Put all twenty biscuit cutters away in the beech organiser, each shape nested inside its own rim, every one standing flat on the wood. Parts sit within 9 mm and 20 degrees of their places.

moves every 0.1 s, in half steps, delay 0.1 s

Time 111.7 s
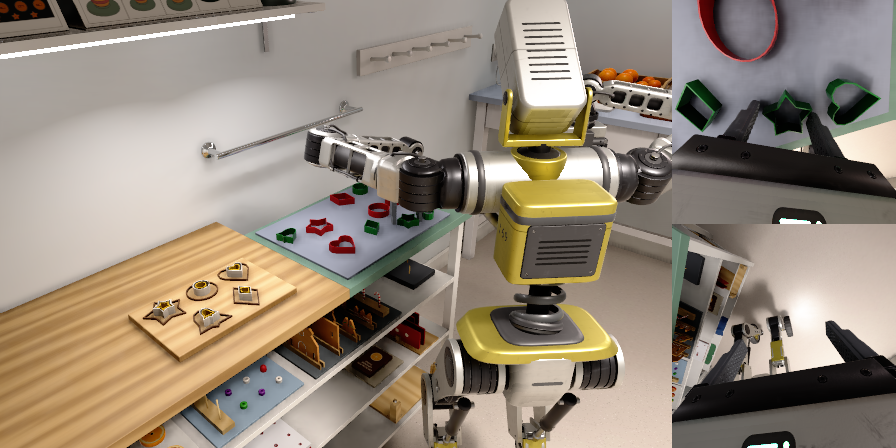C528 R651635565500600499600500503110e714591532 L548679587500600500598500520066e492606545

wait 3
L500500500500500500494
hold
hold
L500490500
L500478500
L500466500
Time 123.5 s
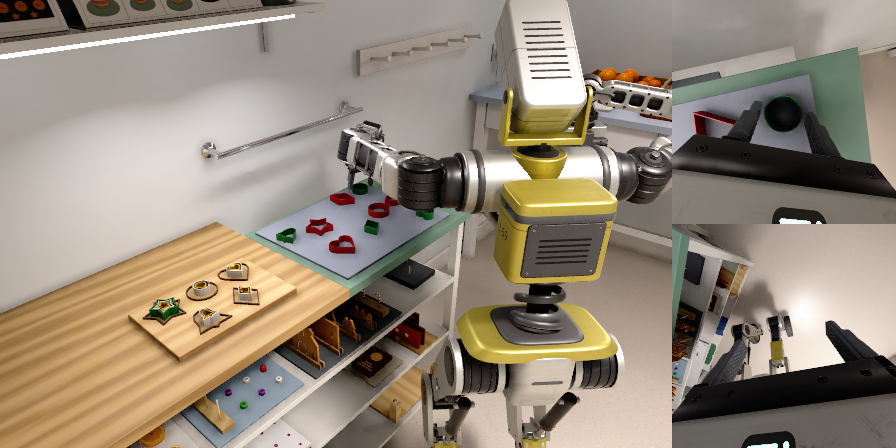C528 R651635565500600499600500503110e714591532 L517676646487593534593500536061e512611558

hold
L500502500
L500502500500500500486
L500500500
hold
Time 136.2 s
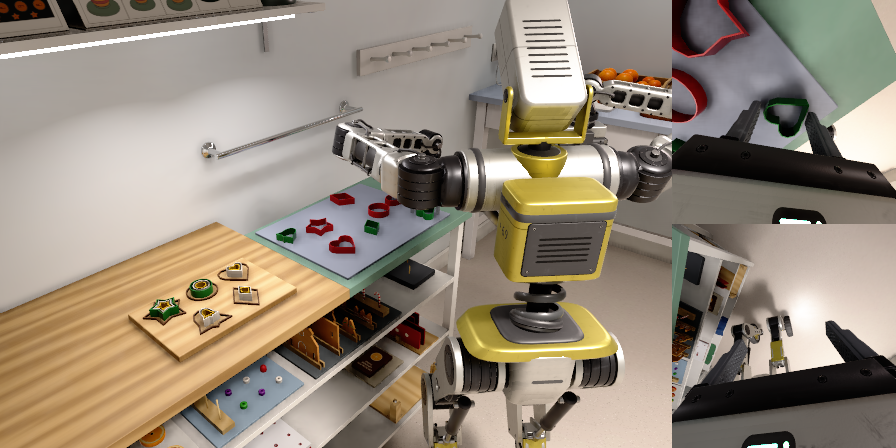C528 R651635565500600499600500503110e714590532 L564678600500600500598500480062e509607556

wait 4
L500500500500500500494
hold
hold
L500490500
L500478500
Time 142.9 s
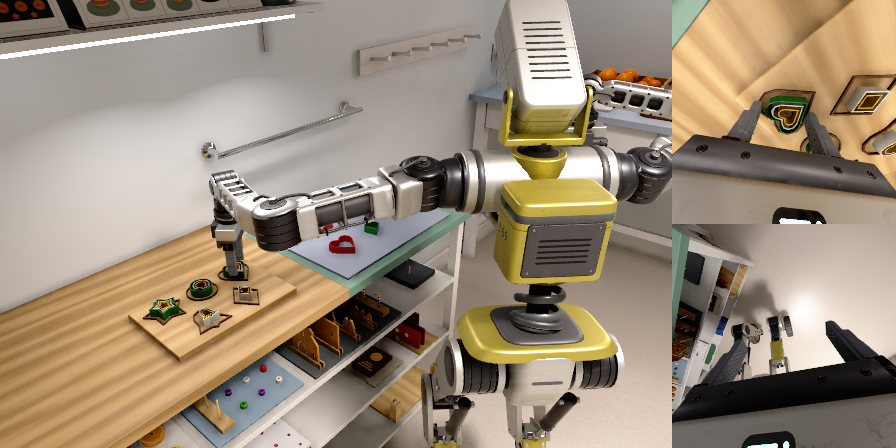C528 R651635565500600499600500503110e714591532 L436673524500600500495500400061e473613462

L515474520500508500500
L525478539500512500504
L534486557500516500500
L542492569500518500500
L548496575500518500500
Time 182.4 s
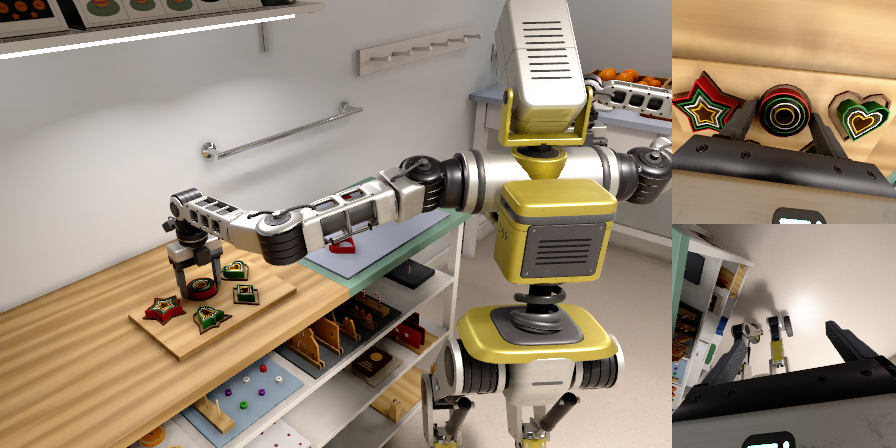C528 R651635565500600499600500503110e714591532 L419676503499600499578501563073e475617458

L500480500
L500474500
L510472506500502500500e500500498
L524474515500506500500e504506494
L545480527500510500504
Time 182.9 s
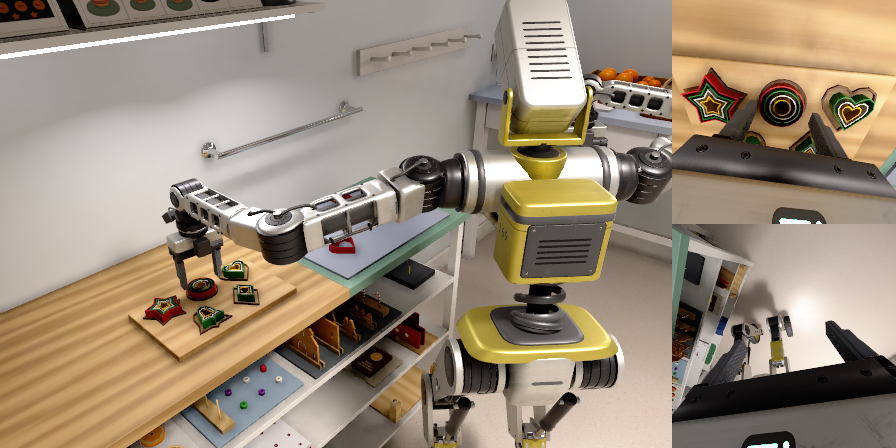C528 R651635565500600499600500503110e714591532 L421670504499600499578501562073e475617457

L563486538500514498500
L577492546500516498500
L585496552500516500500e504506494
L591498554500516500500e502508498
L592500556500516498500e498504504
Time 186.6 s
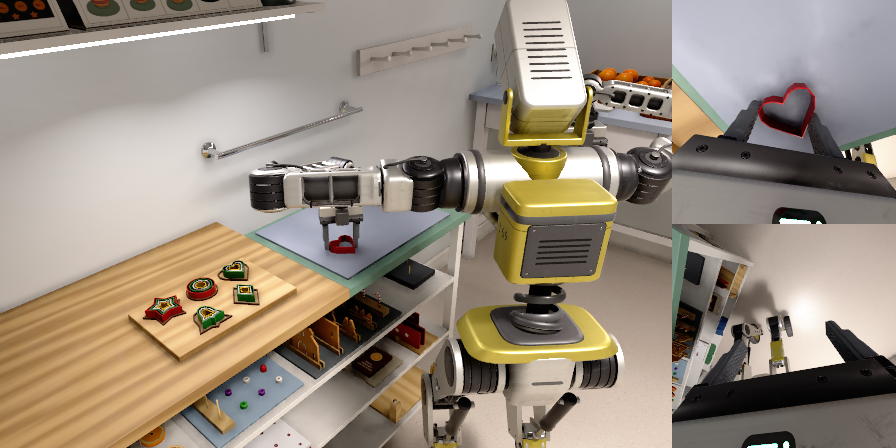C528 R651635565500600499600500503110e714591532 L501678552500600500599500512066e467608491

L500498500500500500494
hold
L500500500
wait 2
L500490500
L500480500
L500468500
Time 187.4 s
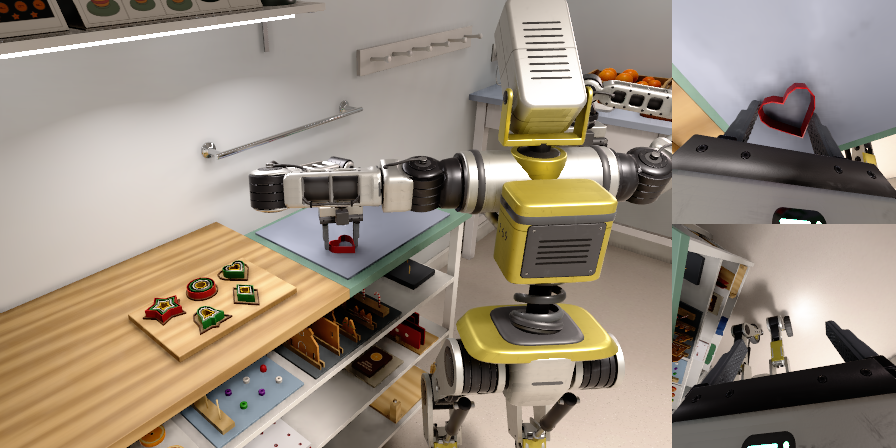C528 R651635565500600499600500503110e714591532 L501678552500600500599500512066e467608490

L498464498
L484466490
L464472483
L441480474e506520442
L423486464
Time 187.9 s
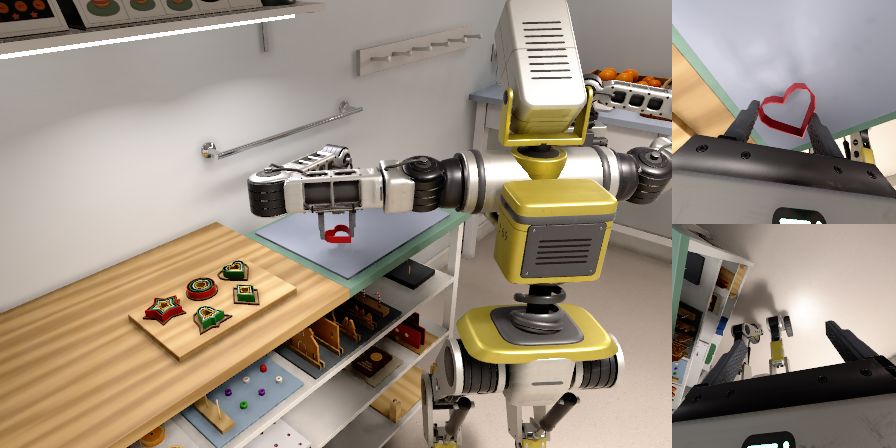C528 R651635565500600499600500503110e714591532 L497669550500600500599500512066e467609485

L411494458
L405498455
L403498455e518522441
L401500455500502502500
L401502455
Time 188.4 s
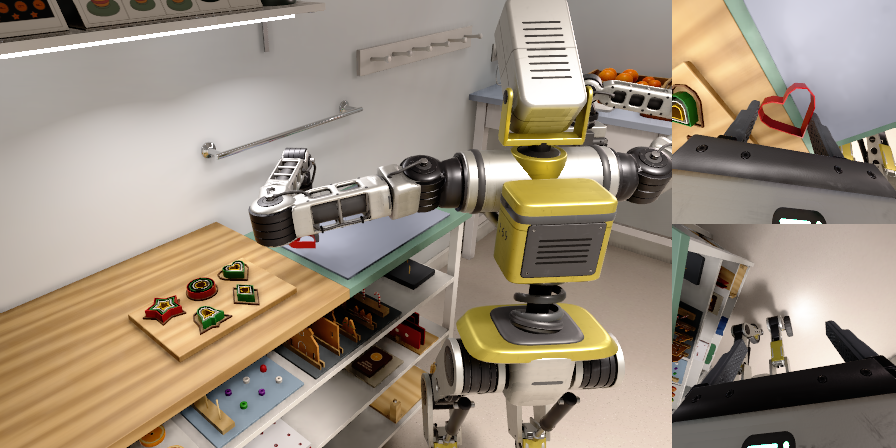C528 R651635565500600499600500503110e714591532 L473667539500600500599500512066e471615467

L403500453
L405498455e508510484
L407500456
L417502462
L431502468
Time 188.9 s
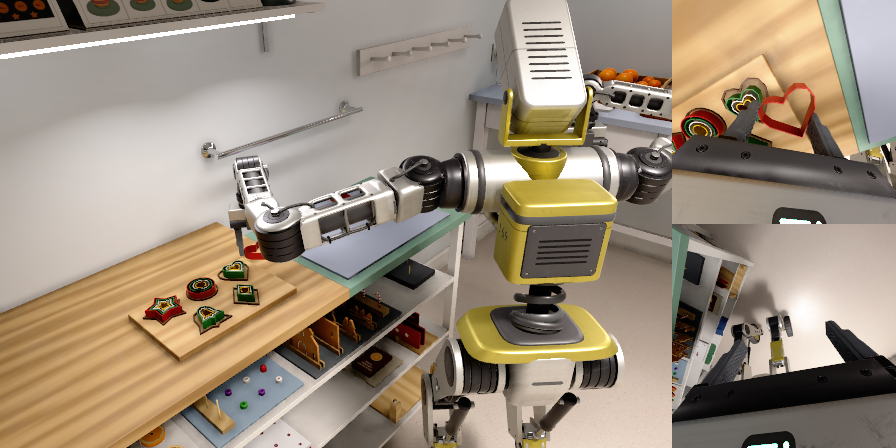C528 R651635565500600499600500503110e714591532 L447667527500600500599500511066e474617460

L449504477
L466508485498502502500
L482510492
L492510496500500500500
Le500508502
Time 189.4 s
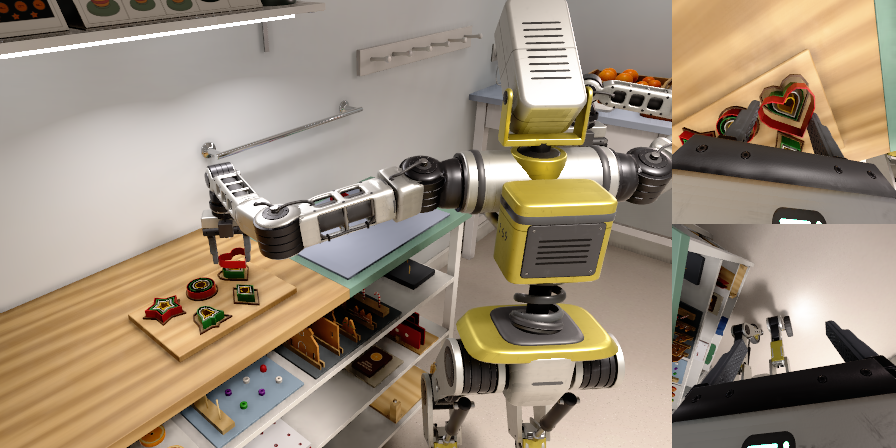C528 R651635565500600499600500503110e714591532 L435669521499600499599501510066e473616460

L500502500
hold
hold
hold
L500504500
L500508500
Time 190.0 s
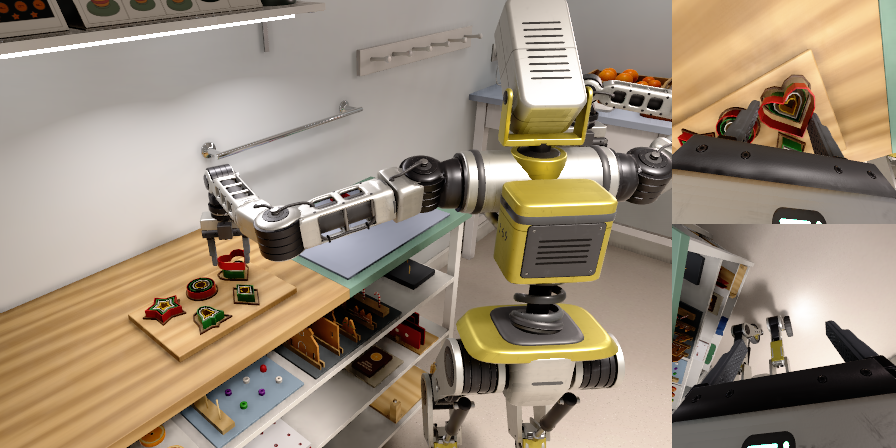C528 R651635565500600499600500503110e714591532 L434669521500600500599500511066e474617461

L498516500
L500522500
L500524500
L500522500
L498516500
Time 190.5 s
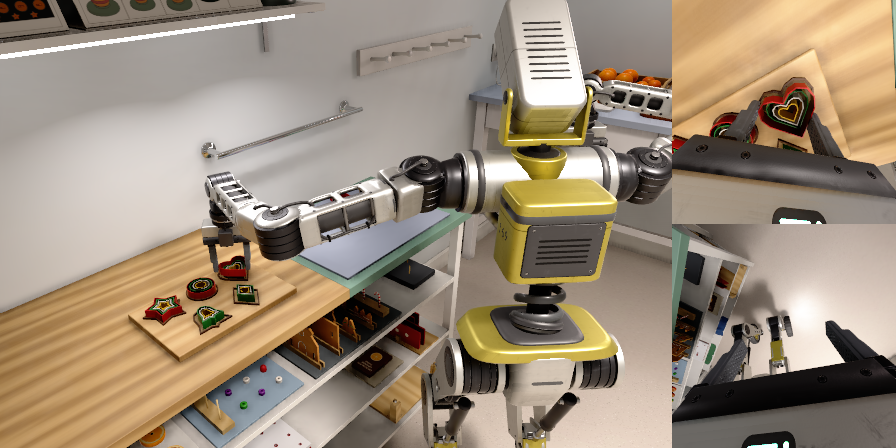C528 R651635565500600499600500503110e714591532 L434675521500600500599500511066e474617461

L500510500
hold
hold
L500500500
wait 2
L500500500500498500510
L500500500500498500509
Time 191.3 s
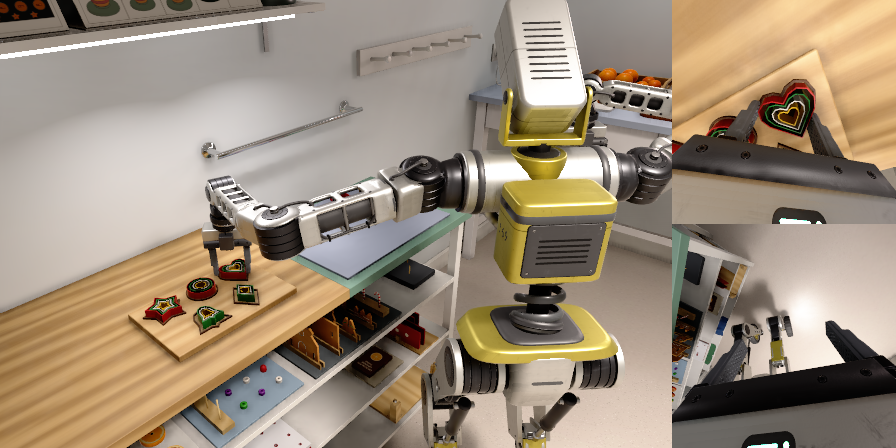C528 R651635565500600499600500503110e714591532 L434676521500600500599500511066e473617461

hold
hold
L500496500
L500488500
L500480500
L500474500
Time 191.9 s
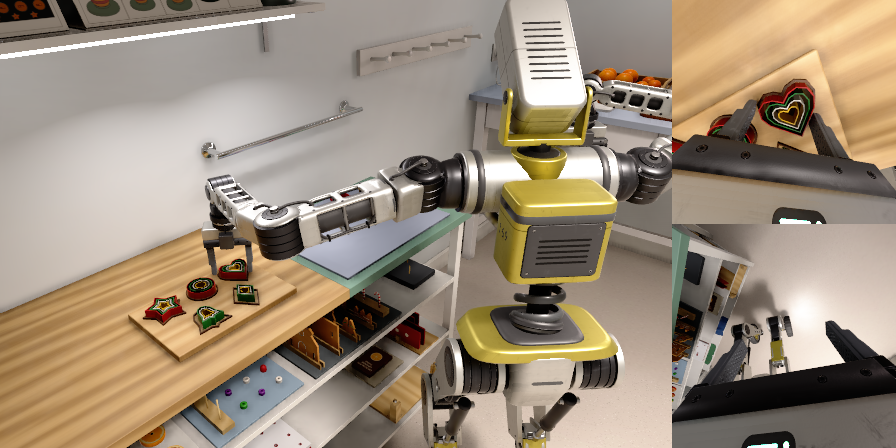C528 R651635565500600499600500503110e714591532 L434675521500600500599500511075e473616461

L508472508e500504502
L521474521500496500500
L539480539500492500504
L557486552500490500500
L570492566500488500500
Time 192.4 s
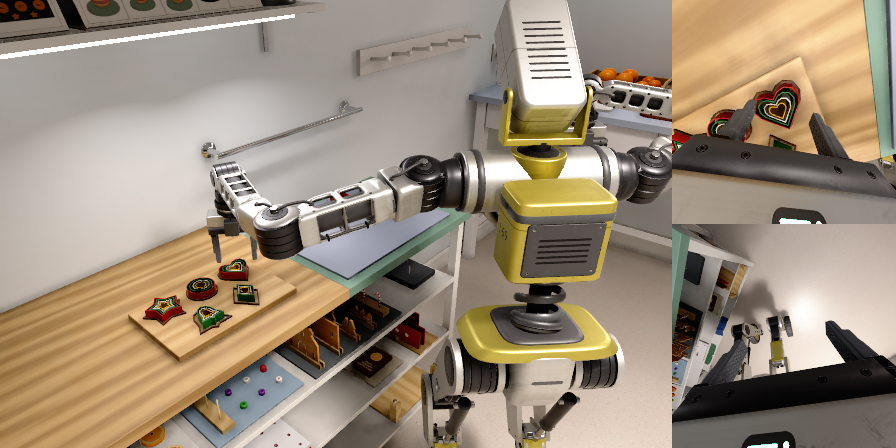C528 R651635565500600499600500503110e714591532 L439669525500600500599500514079e473616462

L578496572500488500500e485494540
L582500576500488500500
L582500578500488498500
L582500578500488498500
L582500578502488500500
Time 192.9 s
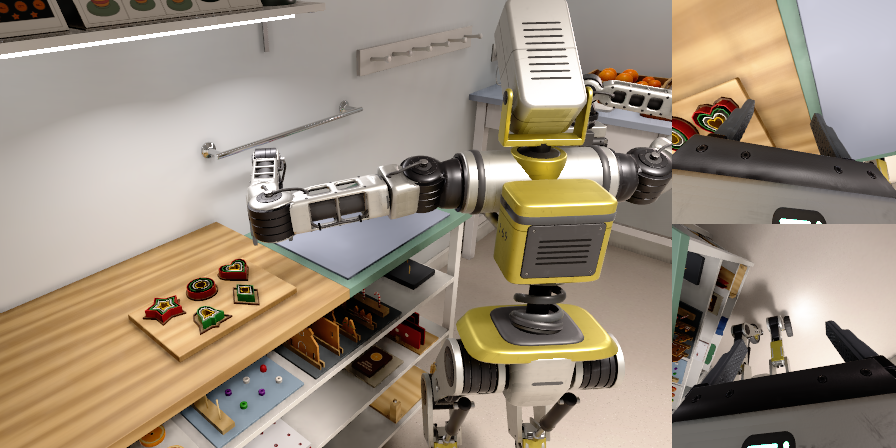C528 R651635565500600499600500503110e714591532 L459668545499600499597501525079e469613474

L582500576502488500500
L582500576500488498500
L580500578500488498500
L580500578500488500500
L582500578502488500500e519470598
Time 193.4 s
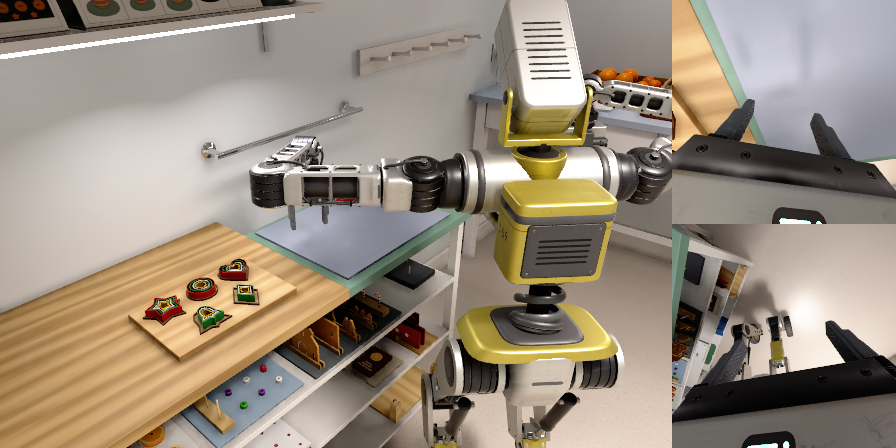C528 R651635565500600499600500503110e714591532 L482668566500600499593501536079e467606496

L582500576502488500500
L580498578502488500500
L582500576500488498500
L582500578500488498500
L582500576500488500500
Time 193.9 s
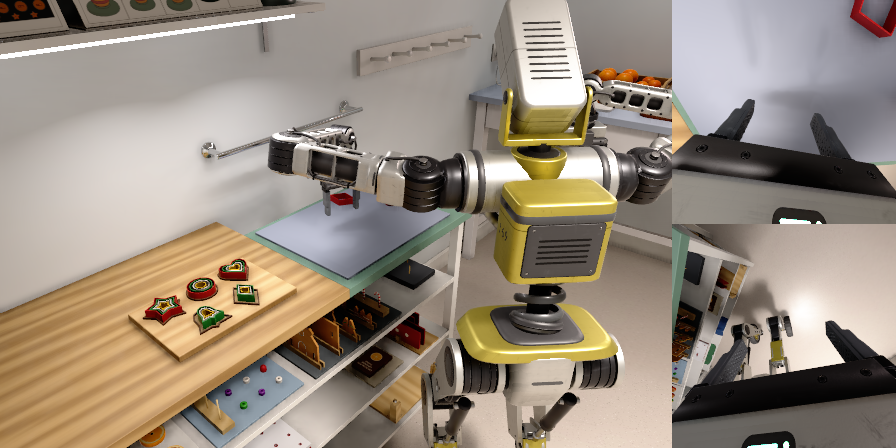C528 R651635565501600499600499503110e714591532 L504668587500600500588501547079e475599522

L582500578502488500500
L580500578502488500500
L580500576502488500500e576498576
L578500574502488500500e582498570
L572502568500488500500
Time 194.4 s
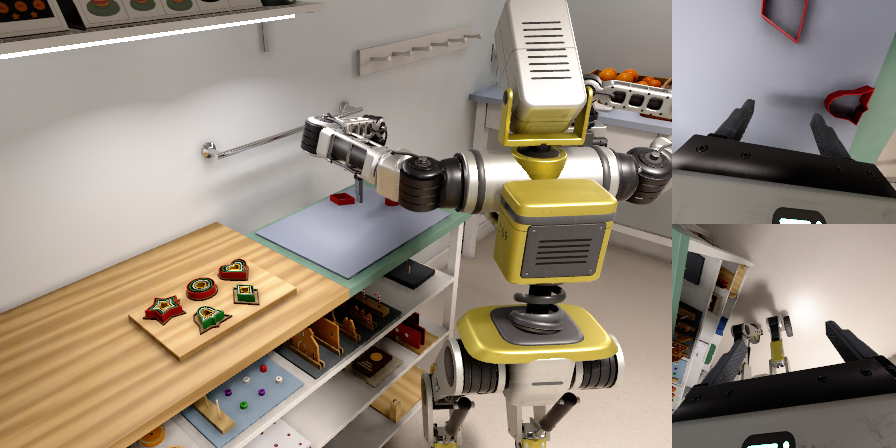C528 R651635565501600499600499503110e714591532 L526668608500600500582501557079e493598546

L564504560500488500500
L551512547502490500500
L535522533502492500500
L521524521502494500500
L508518510
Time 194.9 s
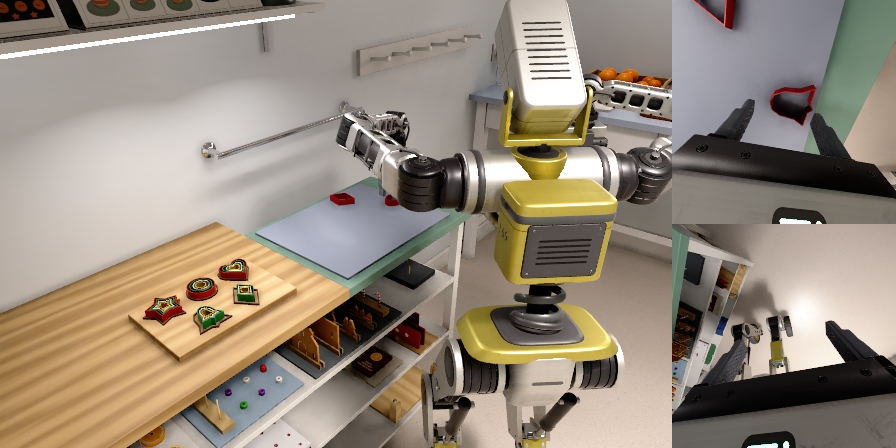C528 R651635565500600499600500503110e714591532 L542670622500600499576501565079e513602558

L502508504
hold
hold
hold
L500508500
L500516500
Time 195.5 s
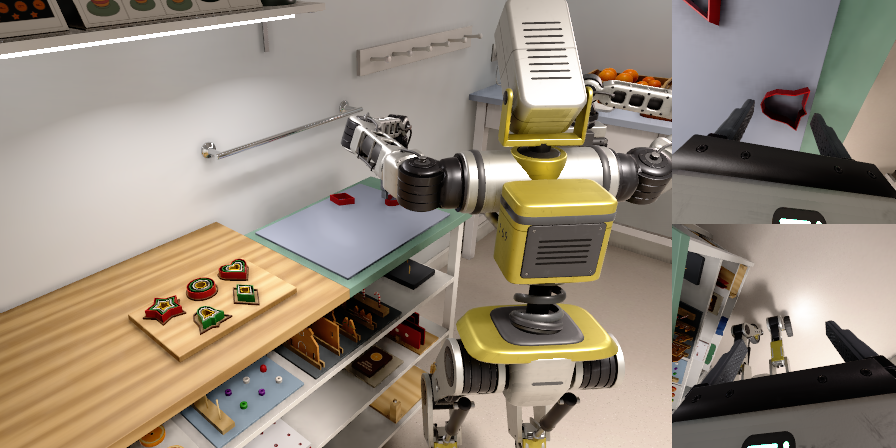C528 R651635565500600499600500503110e714591532 L543673624500600500575500566079e515604559

L500522500
L500524502
L500520500
L500512500
hold
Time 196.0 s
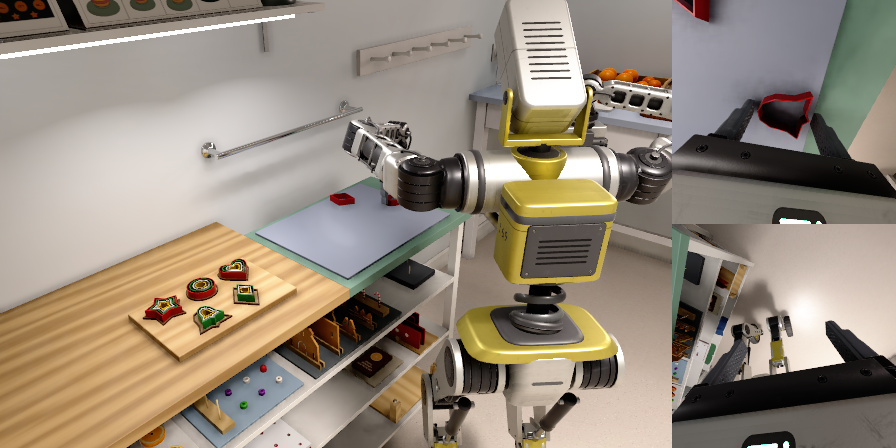C528 R651635565500600499600500503110e714591532 L543678624500600500575500566079e516606559

hold
L500500500500500500485
hold
hold
hold
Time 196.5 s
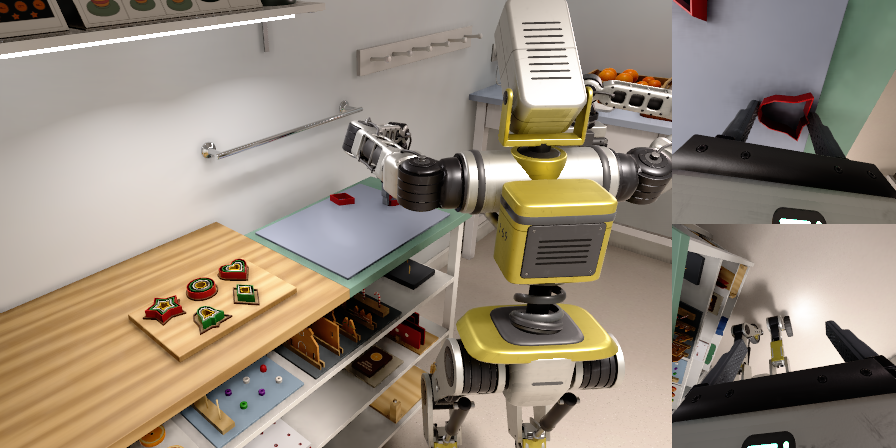C528 R651635565500600499600500503110e714591532 L543679624500600500575500566068e516607559

L500500500500500500494
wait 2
L500490500
L500480500
L500468500
L498462498
L488464484500506500500
L475470467500514500500
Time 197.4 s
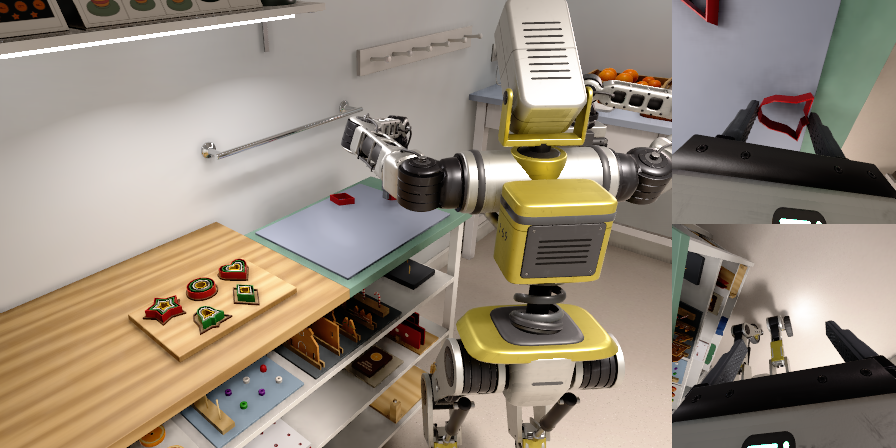C528 R651635565500600499600500503110e714591532 L543673624500600500575500566068e514603559

L459480447498518500500
L444486431498522500500
L436492420500524500500
L432496414500524500500
L432500410498524500500
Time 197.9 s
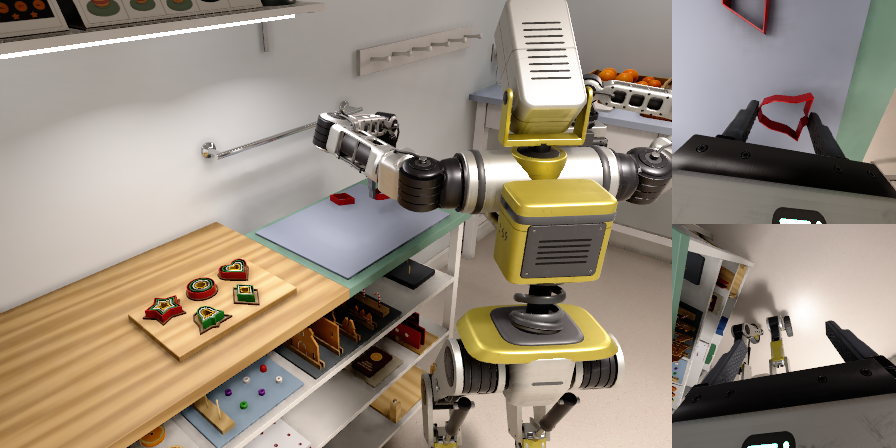C528 R651635565500600499600500503110e714591532 L531667608499600501586500551068e495598547

L430502410498524500500
L430502410498524500500e436500412
L430500412498524500500
L432500412498524500500
L430500410498524500500
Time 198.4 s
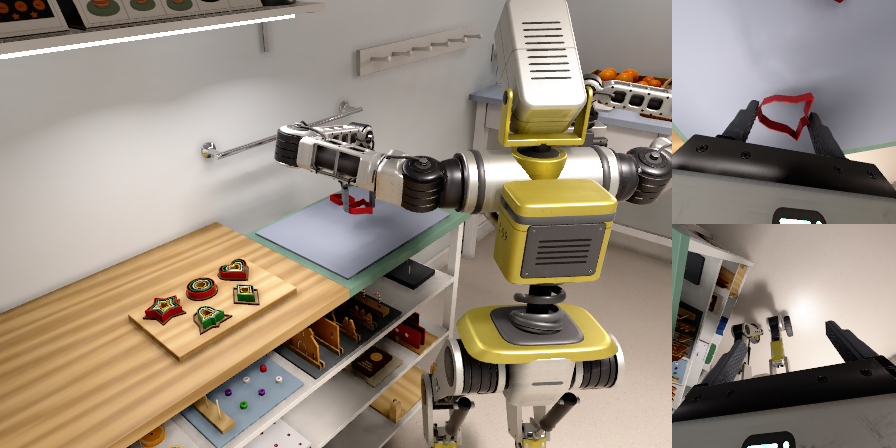C528 R651635565500600499600500503110e714591532 L512667584500600501595500531068e476598524

L430500412498524500500
L432500412498524500500
L430500412500524500500
L430500412500524500500
L432502412498522502500
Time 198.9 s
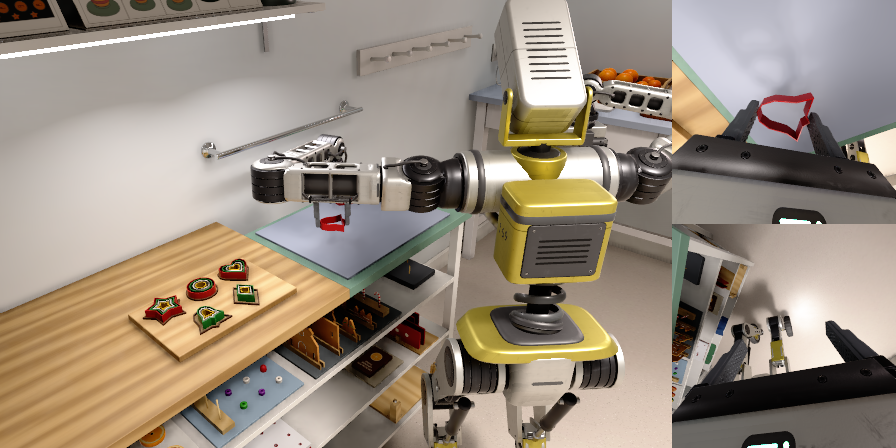C528 R651635565500600499600500503110e714591532 L493667560500600501600500508068e467607493

L432502412498524502500e517542396
L430500410498524500500e525538397
L430500412500524500500e533534401
L430500412500524502500e538526413
L432500412498524500500e538520425
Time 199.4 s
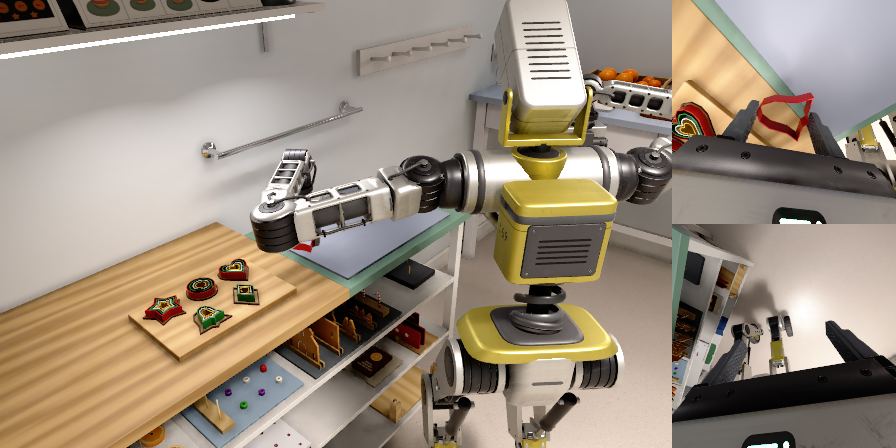C528 R651635565500600499600500503110e714591532 L474667536500600501599500486068e472617464

L432500412498524500500e538512433
L430500412500524502500e538506441
L430500412500524502500e537504449
L432500412498524500500e533502457
L432500412498524500500e529496463
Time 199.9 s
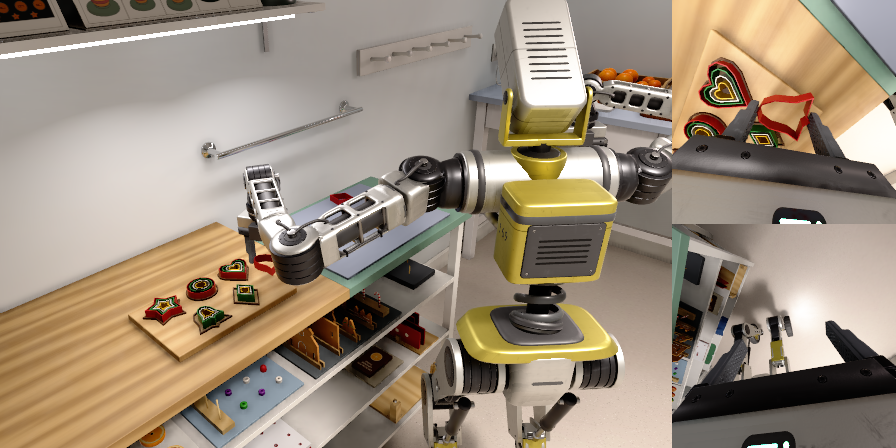C528 R651635565500600499600500503110e714591532 L455667512500600501593500464068e483620445

L432500412500524500500e523494471
L432500414500526502500e519494477
L434500418498526502500e512492486
L442502426498524502500e506492492
L452502437500524500500
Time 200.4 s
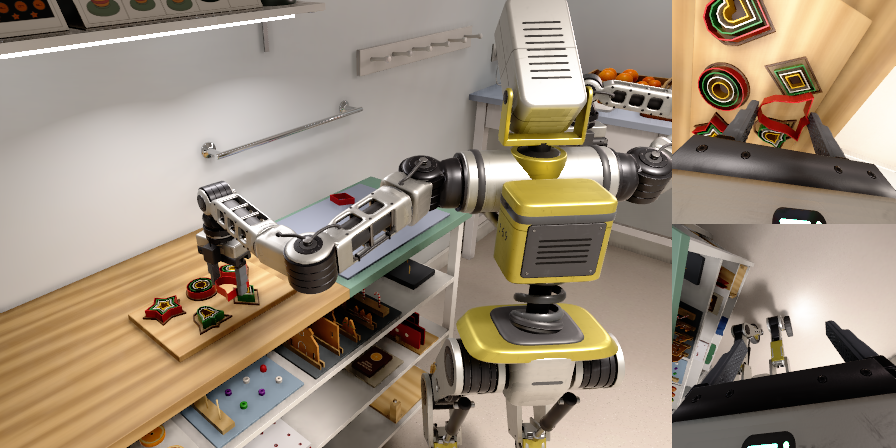C528 R651635565500600499600500503110e714591532 L437667488500600500583500444068e489619438

L465504455500520500500
L475508471500516502500
L486510484
L496510494
L500506500
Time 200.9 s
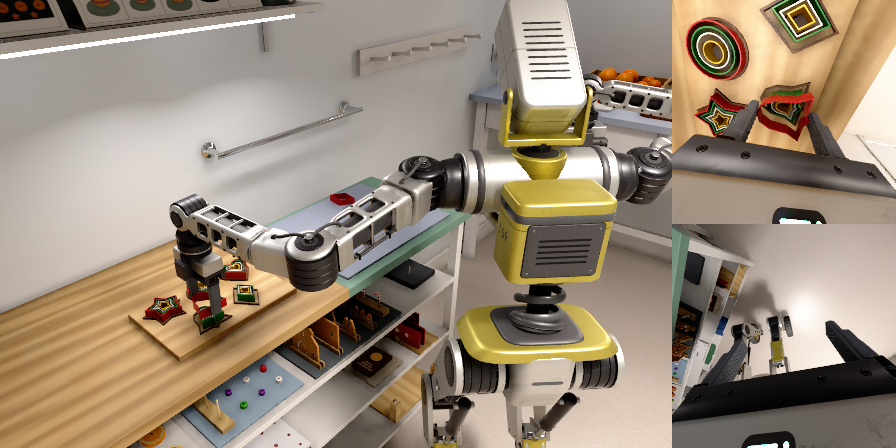C528 R651635565500600499600500503110e714591532 L428669477500600501573501432068e489618438

hold
hold
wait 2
L500504502
L500508502
L500516500
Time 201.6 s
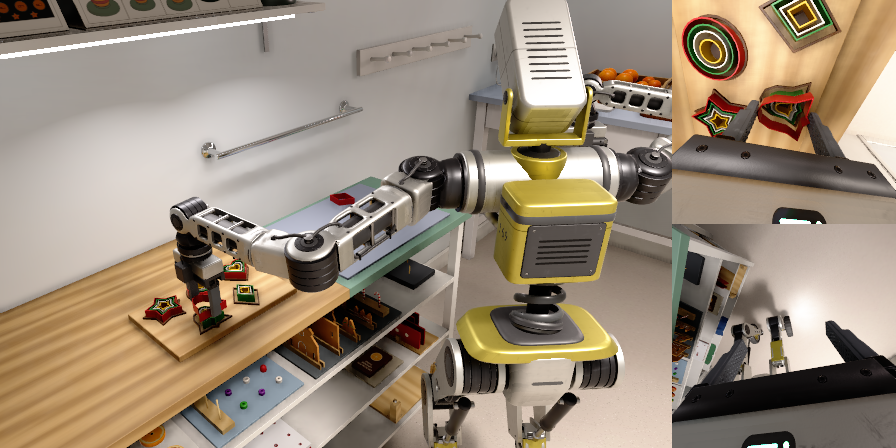C528 R651635565500600499600500503110e714591532 L428670477500600501573501432068e489618438

L500524500
L500526500
L500522500500502500500e498512504
L500516500e498510504
L500510500e500508502
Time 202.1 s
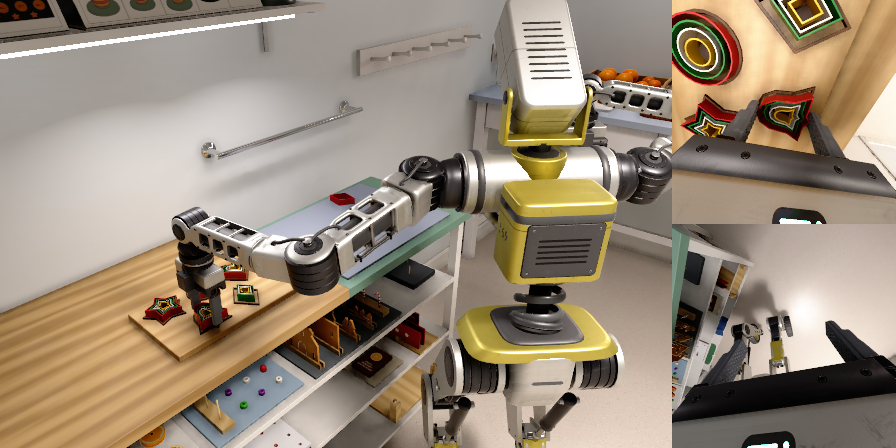C528 R651635565500600499600500503110e714591532 L428676477500600501572501431068e489620438

hold
hold
hold
L500500500500500500510
L500500500500500500509
hold
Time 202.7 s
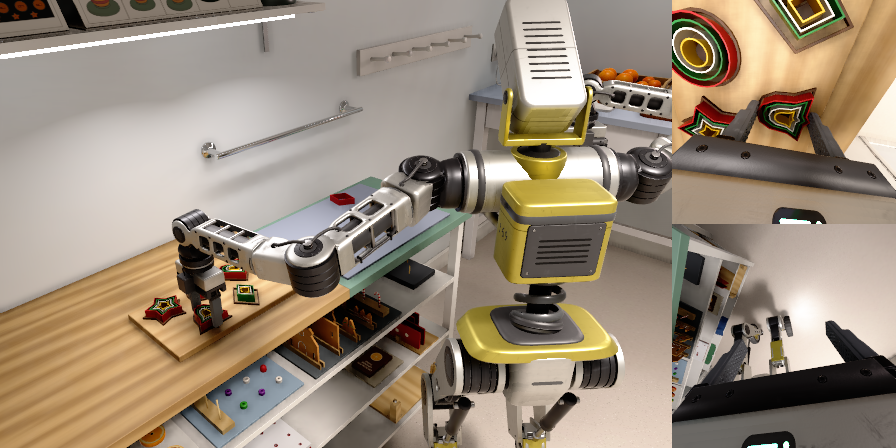C528 R651635565500600499600500503110e714591532 L428677477500600501572501431077e489621438

hold
L500496500
L500488500
L500480500
L500474500
L504472510
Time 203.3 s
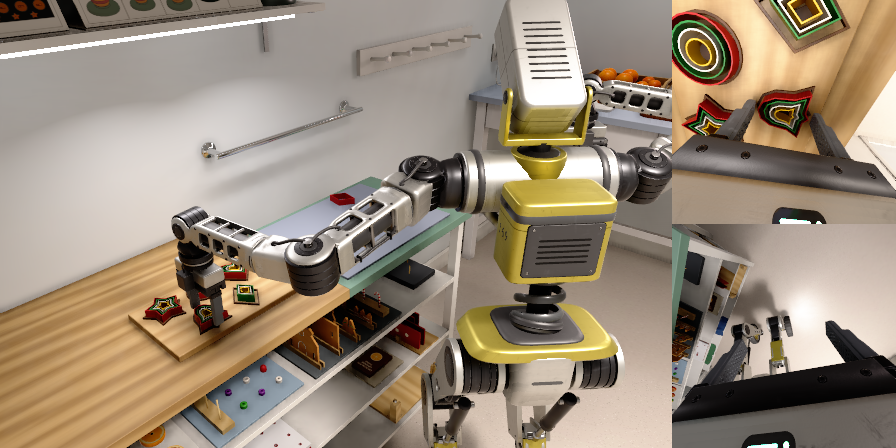C528 R651635565500600499600500503110e714591532 L428674477500600501572501431077e489620438

L513474526500504500500
L523480545498506500481
L532486567500508500500e486502514
L540492583500510498504e483506520
L546496591500510498500e477502527
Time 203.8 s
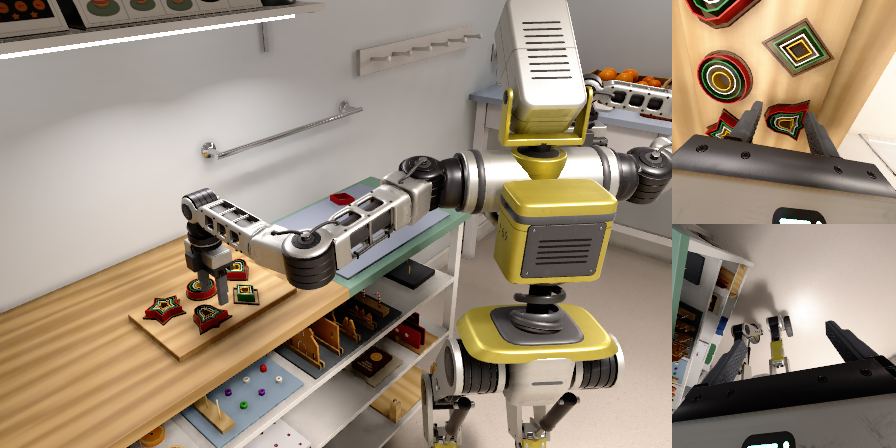C528 R651635565500600499600500503110e714591532 L433668487499600500570501428058e487618439

L549498595500510500511e473500533
L547500597500510500500e471498537
L547500597502510500497e467500547
L547500597502508500500e465496553
L549500597500508500497e464488559
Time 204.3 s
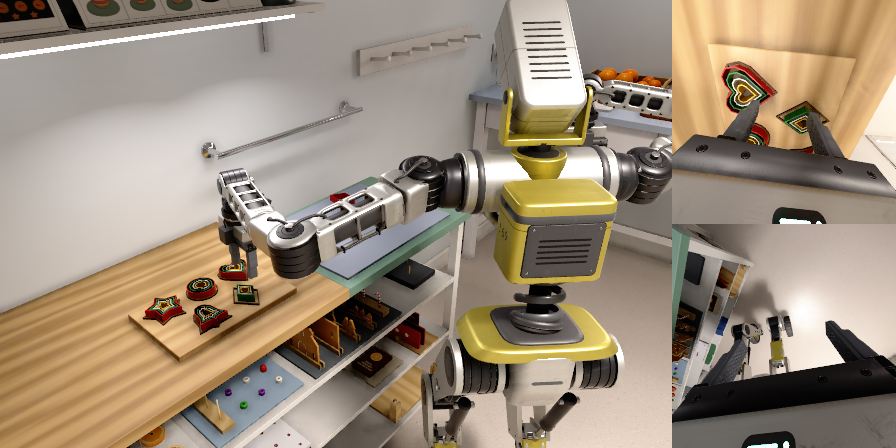C528 R651635565500600499600500503110e714591532 L445668512500600500562500422066e480618449

L549500597500510498500e464488567
L547500595500510498495e466486573
L547500595502510500500e470482575
L547500597502510500500e474480579
L547498597502510500500
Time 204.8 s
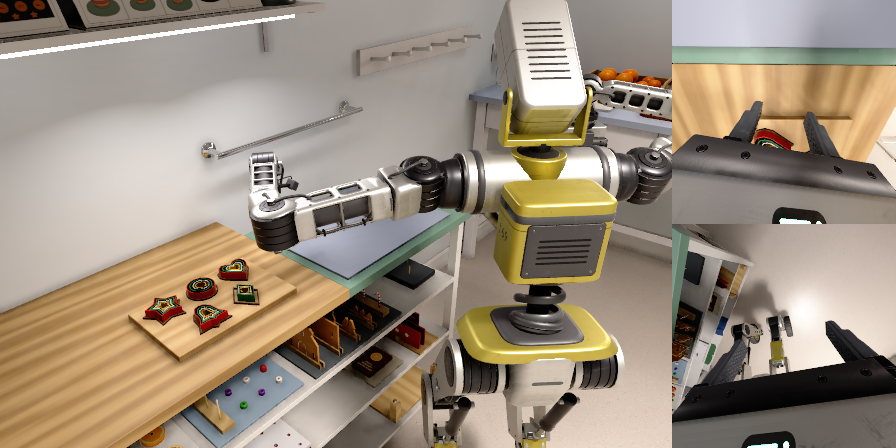C528 R651635565500600499600500503110e714591532 L459668538500600500555500417058e471614467

L547500597500510500500
L549502595500510500500
L549500595500510500500
L547498595502508500500
L547500597502508500500
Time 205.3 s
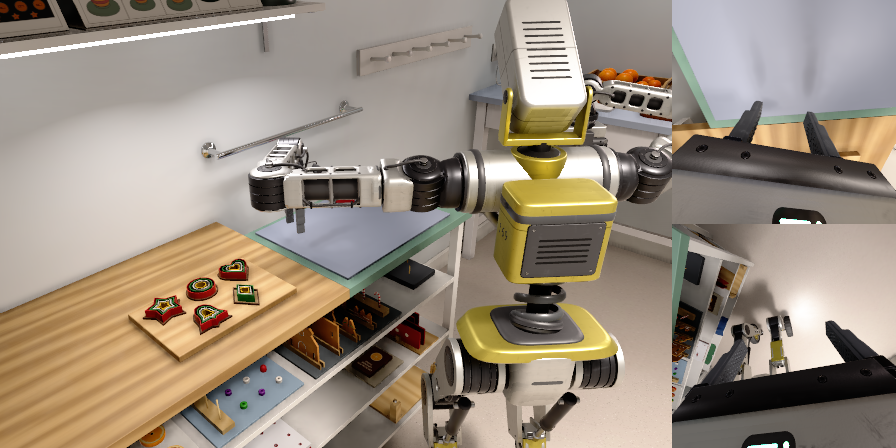C528 R651635565500600499600500503110e714591532 L472668565500600499547499412058e467606493

L549500597502510500500
L549500597500510500500
L547500597500510500500e539484599
L547500597502510500500e547484597
L547498595502510500500
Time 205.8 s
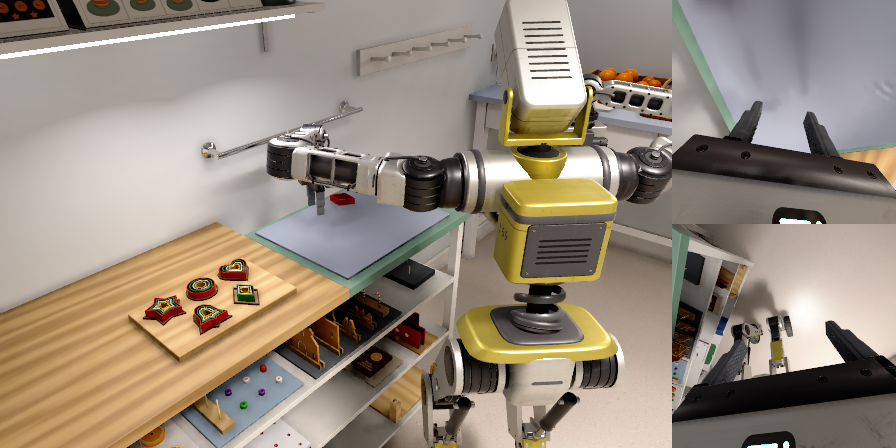C528 R651635565501600499600500503110e714591532 L485668591500600499540499408058e474601521

L547498595502510500500
L546500593500510500500
L542502585500510500500
L536504575502510500500
L528512559502508500500
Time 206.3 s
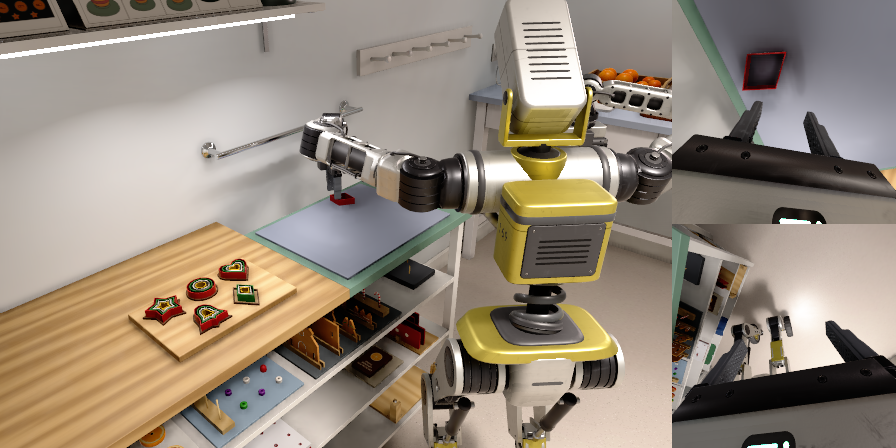C528 R651635565500600499600500503110e714591532 L497668616500600499531499405058e492602545

L519522542500506502500
L511524526500504502500
L504518512
L500508504
hold
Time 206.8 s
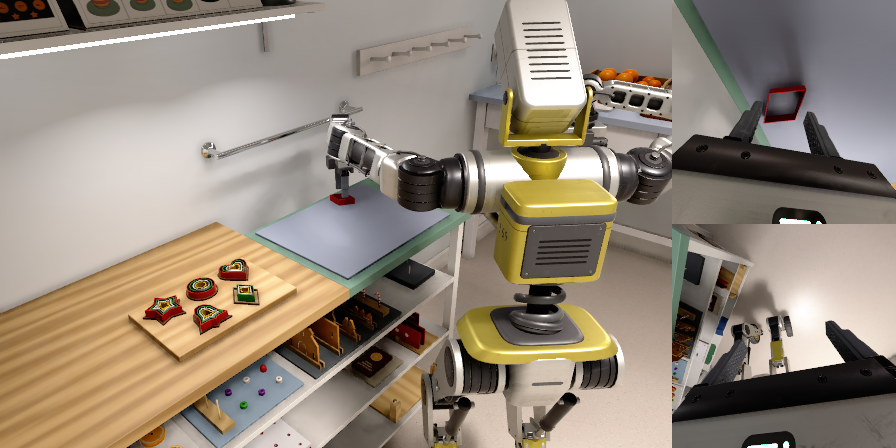C528 R651635565500600499600500503110e714591532 L502672626500600499526499403058e506607555

hold
hold
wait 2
L500508500500502500500
L500516500
L500522500
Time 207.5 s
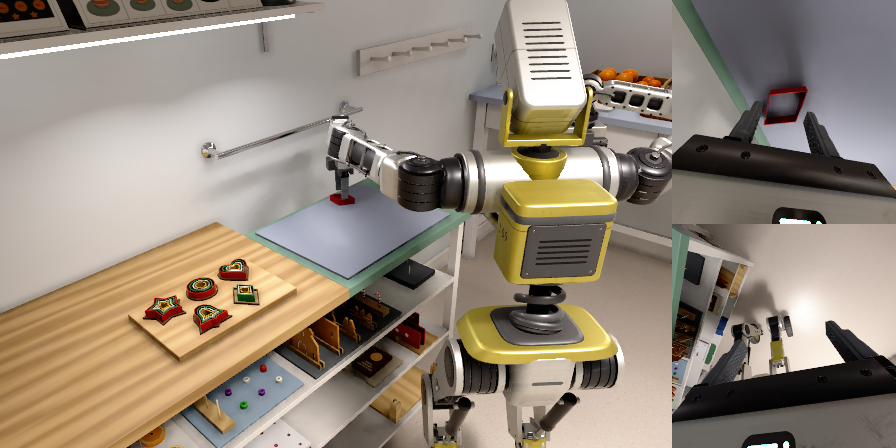C528 R651635565500600499600500503110e714591532 L502674626500600500525500403058e506608555

L498522500
L500518500
L500512500
hold
hold
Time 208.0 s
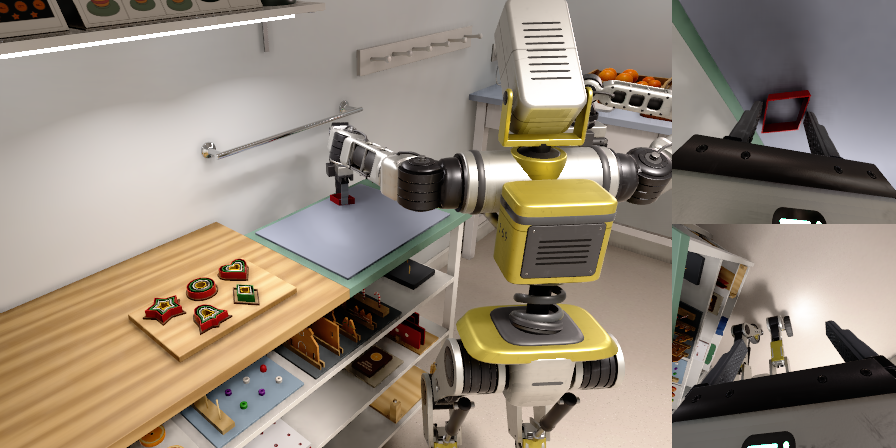C528 R651635565500600499600500503110e714591532 L502678626500600500525500403058e507611556

L500500500500500500485
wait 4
L500500500500500500494
hold
hold
L500490500
L500478500
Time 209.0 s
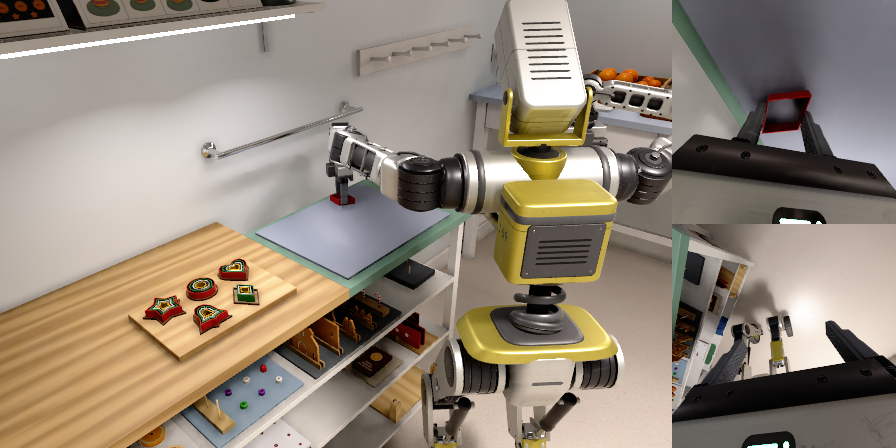C528 R651635565500600499600500503110e714591532 L502678626500600500525500403047e507611556

L500468500
L500464498
L492466484500502500500
L483472464500504500500
L474480441500506500500
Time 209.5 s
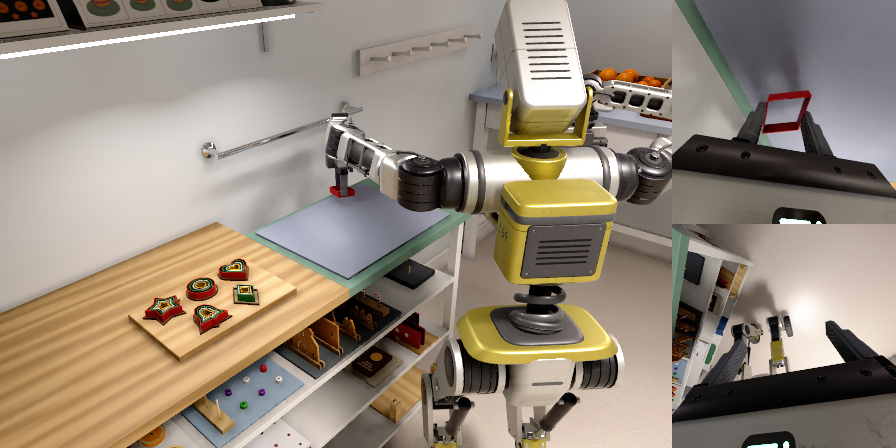C528 R651635565500600499600500503110e714591532 L502671625500600500525500403047e503606554

L468486423500508498500
L462494411498508498500
L459498405498508500500e428484412
L457500403498508500500
L457500401498508498500
